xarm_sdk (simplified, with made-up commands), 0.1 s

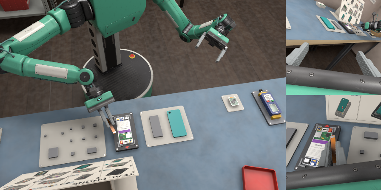R 645 -403 879, 83 -8 -56, -10 -100 0, 11. L 616 175 914, 36 -92 -19, -85 -40 34, 110. Base. Camera 1087 -582 1755, -45 35 -82, 60 80 2
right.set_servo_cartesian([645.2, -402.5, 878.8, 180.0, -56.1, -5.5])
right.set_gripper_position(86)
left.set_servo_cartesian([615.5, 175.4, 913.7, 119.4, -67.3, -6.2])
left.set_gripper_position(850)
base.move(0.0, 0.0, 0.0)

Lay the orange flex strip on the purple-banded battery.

right.set_servo_cartesian([661.6, -374.2, 877.1, 180.3, -56.1, -15.8])
right.set_gripper_position(61)
left.set_servo_cartesian([615.6, 175.6, 914.0, 119.3, -67.4, -6.1])
base.move(0.0, 0.1, 0.0)
